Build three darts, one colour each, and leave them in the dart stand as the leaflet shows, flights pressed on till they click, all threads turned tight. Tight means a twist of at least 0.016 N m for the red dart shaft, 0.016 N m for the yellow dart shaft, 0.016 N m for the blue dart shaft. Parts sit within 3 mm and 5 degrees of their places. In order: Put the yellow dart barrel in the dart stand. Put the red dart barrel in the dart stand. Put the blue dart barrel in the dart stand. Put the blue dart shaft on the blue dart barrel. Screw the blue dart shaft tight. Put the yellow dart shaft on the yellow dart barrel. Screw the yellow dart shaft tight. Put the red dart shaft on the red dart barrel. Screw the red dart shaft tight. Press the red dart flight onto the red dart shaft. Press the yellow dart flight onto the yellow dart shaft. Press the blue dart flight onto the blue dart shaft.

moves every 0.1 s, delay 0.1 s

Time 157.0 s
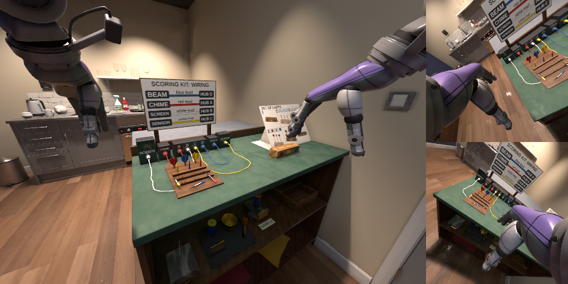C519 R553521317500600500451500587096t515488623i521606624m504606625r487607622e617520271 L440519321500600500549500413096t515512623i521394624m504394625r487393622e411501244 E471520

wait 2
B501498499
B502495498
B503492498
B503489497
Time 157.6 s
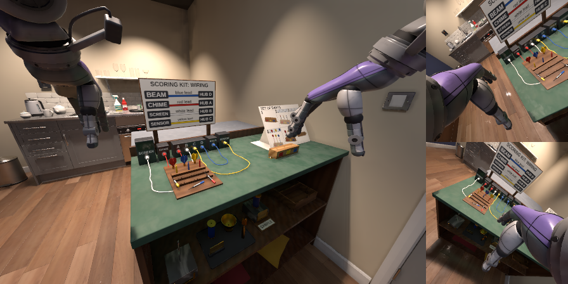C519 R553521317500600501451500587096t515488623i521606624m504606625r487607622e616520271 L440519321500600500549500413096t515512623i521394624m504394625r487393622e410501244 E471520

B504487496
B505485495
B506483495
B506480495
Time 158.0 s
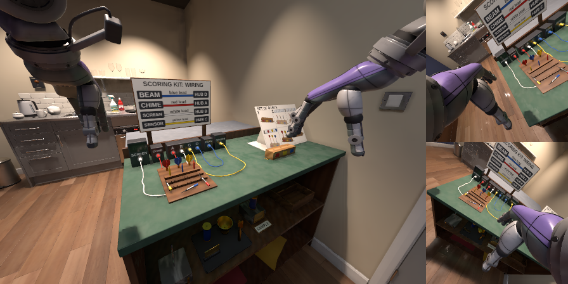C519 R553521317500600500451500587096t515488623i521606624m504606625r487607622e616520270 L440519321500600500549500413096t515512623i521394624m504394625r487393622e410501243 E471520

B507478494
B508476493
B509474492
B509471491
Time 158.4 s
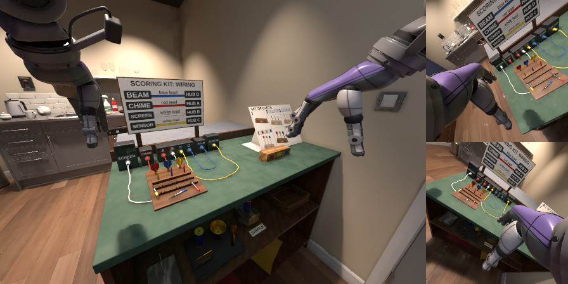C519 R553521317500600500451500587096t515488623i521606624m504606625r487607622e615520270 L440519321500600500549500413096t515512623i521394624m504394625r487393622e409501243 E471520

B509470491
B510468491
B511467490
B511466490
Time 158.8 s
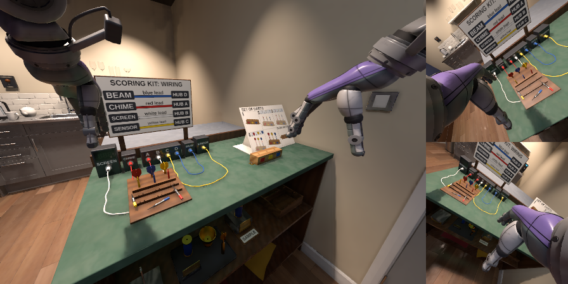C519 R553521317500600500451500587096t515488623i521606624m504606625r487607622e615520270 L440519321500600500549500413096t515512623i521394624m504394625r487393622e409501243 E471520

B512464489
B512462489
B512461488
B512461488
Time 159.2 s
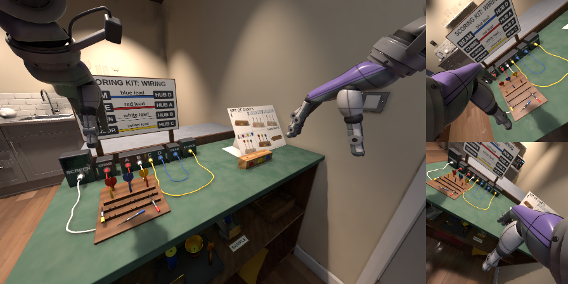C519 R553521317500600500451500587096t515488623i521606624m504606625r487607622e615520270 L440519321500600500549500413096t515512623i521394624m504394625r487393622e409501242 E471520

B513460488
B513459488
B513459488
B513459488
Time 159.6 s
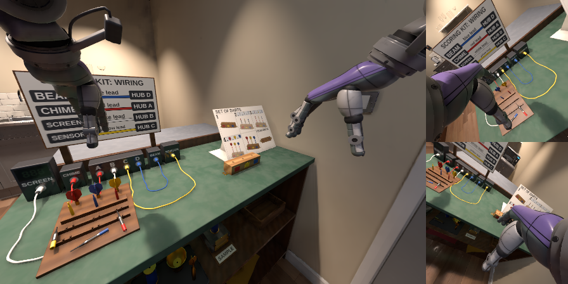C519 R553521317500600500451500587096t515488623i521606624m504606625r487607622e615520269 L440519321500600500549500413096t515512623i521394624m504394625r487393622e409501242 E471520

B514459488
B513459488
B513459488
B513459488
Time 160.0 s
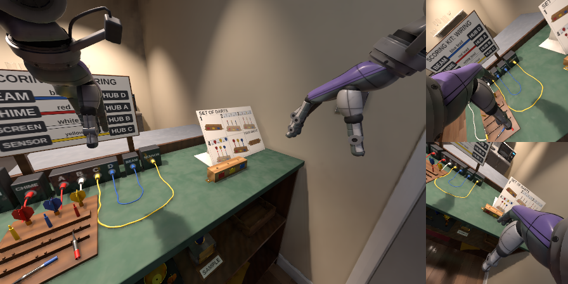C519 R553521317500600500451500587096t515488623i521606624m504606625r487607622e615520270 L440519321500600500549500413096t515512623i521394624m504394625r487393622e409501242 E471520

B513460488
B513460488
B512461488
B512462488
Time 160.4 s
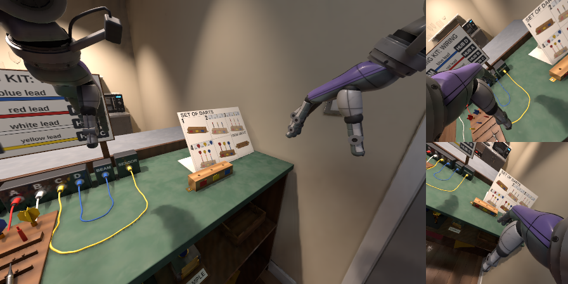C519 R553521317500600500451500587096t515488623i521606624m504606625r487607622e615520270 L440519321500600500549500413096t515512623i521394624m504394625r487393622e409501242 E471520

B512464489
B511466490
B511466490
B510467490
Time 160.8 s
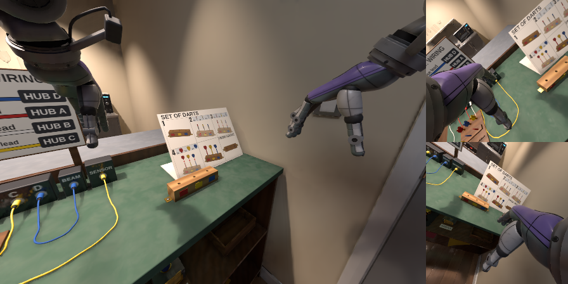C519 R553521317500600500451500587096t515488623i521606624m504606625r487607622e615520270 L440519321500600500549500413096t515512623i521394624m504394625r487393622e409501242 E471520

B510470491
B509472492
B509473492
B508475493
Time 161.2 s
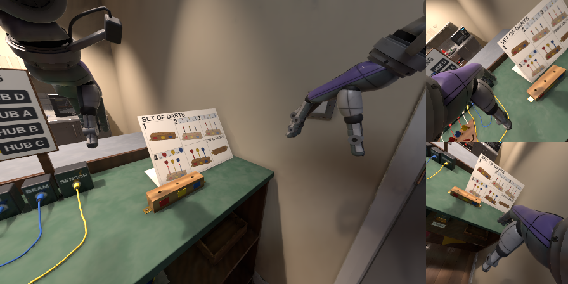C519 R553521317500600500451500587096t515488623i521606624m504606625r487607622e616520270 L440519321500600500549500413096t515512623i521394624m504394625r487393622e410501243 E471520

B508477493
B507480494
B506482494
B505485495
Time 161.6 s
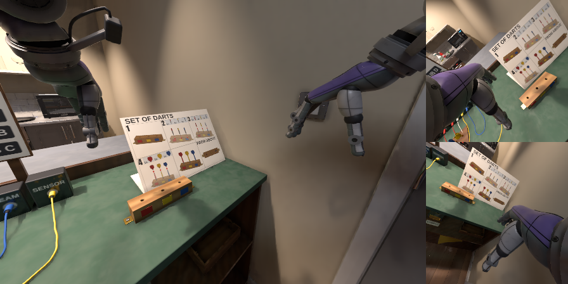C519 R553521317500600500451500587096t515488623i521606624m504606625r487607622e616520270 L440519321500600500549500413096t515512623i521394624m504394625r487393622e410501243 E471520

B504487496
B503489497
B502491498
B502494499
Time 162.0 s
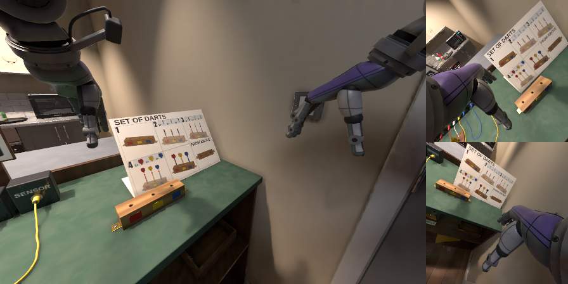C519 R553521317500600500451500587096t515488623i521606624m504606625r487607622e616520271 L440519321500600500549500413096t515512623i521394624m504394625r487393622e410501244 E471520

hold
hold
hold
hold
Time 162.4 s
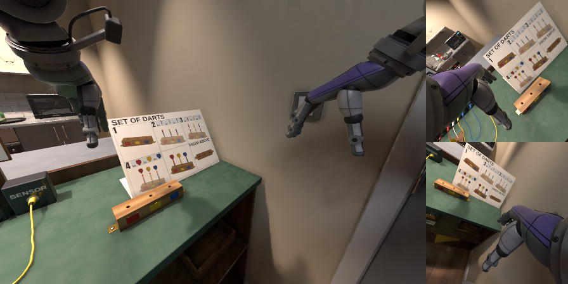C519 R553521317500600500451500587096t515488623i521606624m504606625r487607622e617520271 L440519321500600500549500413096t515512623i521394624m504394625r487393622e411501244 E471520

hold
hold
hold
hold
R500496500e500496499 L500496500e500504505
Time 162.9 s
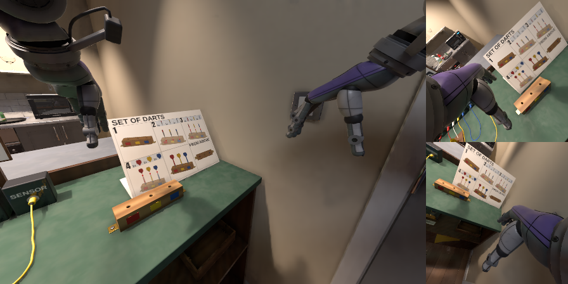C519 R553521317500600500451500587096t515488623i521606624m504606625r487607622e617520271 L440519321500600500549500413096t515512623i521394624m504394625r487393622e411501244 E471520

R500489499e501489498 L501488499e501505509
R500481499e501481496 L501480499e503500511
R501475499501500500500e501474495 L501474499e506495511
R501472500e501471494 L500472500501500501500e507492510
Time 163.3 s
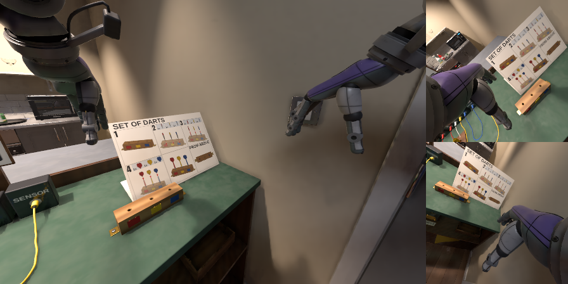C519 R553520318500600501451500587096t515488623i521606624m504606625r487607622e616520271 L440517322500600500549500413096t515512623i521394624m504394625r487393622e411507248 E471520

R500473500e500472495 L500474500e507489508
R499480500e500478498 L500480500e505489505
R500481500e501480498 L500481500e505489505
R500480500e501479498 L500480500e506488504
